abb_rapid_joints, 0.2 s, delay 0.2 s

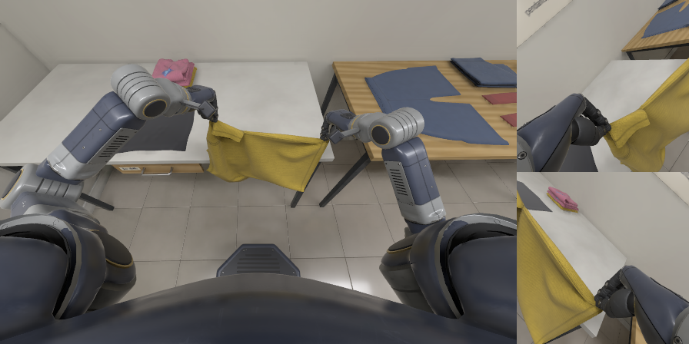R joints 67 46 -67 117 42 -78 12, 490 -224 971, 18 5 -98, 95 25 18, 0, tips 15 42 124, 22 48 125, 6 50 126, -13 47 122, -27 49 109. L joints 51 71 -69 115 52 -77 35, 505 137 1038, 17 -6 -98, -92 34 -18, 0, tips 12 -47 123, 21 -46 124, 4 -54 127, -13 -47 121, -28 -49 110. Torso joints 569. Base. Head 0 60. Camera 100 0 1414, 50 0 -87, 0 -100 0
T_ROB_R: MoveAbsJ [66.7,45.9,-67.4,117.4,42.3,-78.0,12.5], vmax, fine, tool0;
T_ROB_R: g_MoveTo 0.0;
T_ROB_R: Set_thumb [14.8,42.5,124.4];
T_ROB_R: Set_index [21.9,47.9,124.8];
T_ROB_R: Set_middle [5.8,50.4,125.6];
T_ROB_R: Set_ring [-12.6,46.8,122.0];
T_ROB_R: Set_little [-27.1,49.2,109.1];
T_ROB_L: MoveAbsJ [51.0,71.0,-69.1,115.1,52.1,-77.2,34.8], vmax, fine, tool0;
T_ROB_L: g_MoveTo 0.0;
T_ROB_L: Set_thumb [11.8,-46.9,122.5];
T_ROB_L: Set_index [20.9,-45.6,124.0];
T_ROB_L: Set_middle [4.1,-54.1,127.0];
T_ROB_L: Set_ring [-12.5,-46.7,121.2];
T_ROB_L: Set_little [-28.1,-48.7,109.6];
Set_torso [569.5];
Set_base [0.0,0.0,0.0];
Set_head [-0.1,60.1];

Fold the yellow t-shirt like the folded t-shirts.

T_ROB_R: MoveAbsJ [61.2,47.5,-68.2,107.8,40.4,-73.6,12.7], vmax, fine, tool0;
T_ROB_R: g_MoveTo 0.6;
T_ROB_R: Set_thumb [19.4,77.3,105.3];
T_ROB_R: Set_index [18.2,29.1,114.9];
T_ROB_R: Set_middle [5.1,39.4,119.6];
T_ROB_R: Set_little [-27.0,49.2,109.1];
T_ROB_L: MoveAbsJ [46.8,69.0,-72.2,104.1,49.4,-71.8,30.8], vmax, fine, tool0;
T_ROB_L: Set_thumb [19.4,-75.8,106.2];
T_ROB_L: Set_index [18.4,-29.2,115.0];
T_ROB_L: Set_middle [4.7,-40.6,119.6];
T_ROB_L: Set_ring [-12.5,-47.4,122.1];
T_ROB_L: Set_little [-27.9,-49.6,109.5];
Set_base [-0.1,0.0,0.0];
Set_head [0.0,59.9];
